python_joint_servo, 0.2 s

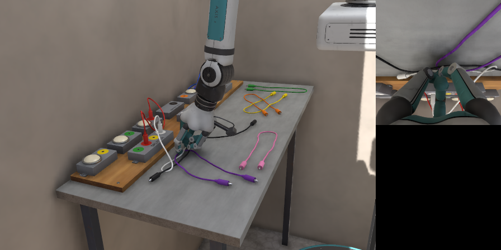R joints -34 59 114 -134 17 132, 497 232 12, 39 0 -92, 75 58 31, 31, tips 0 20 115, -5 4 131, 13 24 147, 15 -16 88, -29 -3 147. Torso joints 884. Base. Camera 78 1074 473, 41 -83 -38, -91 -42 -5
arm.servo_j([-0.596, 1.024, 1.997, -2.336, 0.304, 2.297])
arm.gripper.move(0.031)
arm.move_thumb(0.000, 0.020, 0.115)
arm.move_index(-0.005, 0.004, 0.131)
arm.move_middle(0.013, 0.024, 0.147)
arm.move_ring(0.015, -0.016, 0.088)
arm.move_little(-0.029, -0.003, 0.147)
torso.move(0.884)
base.move(0.000, 0.000, 0.000)

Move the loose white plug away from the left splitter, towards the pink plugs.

arm.servo_j([-0.620, 1.020, 2.039, -2.383, 0.321, 2.373])
arm.gripper.move(0.032)
arm.move_thumb(0.000, 0.024, 0.111)
arm.move_index(-0.015, 0.005, 0.119)
arm.move_middle(0.015, 0.021, 0.147)
arm.move_ring(0.012, -0.017, 0.093)
arm.move_little(-0.025, -0.008, 0.147)
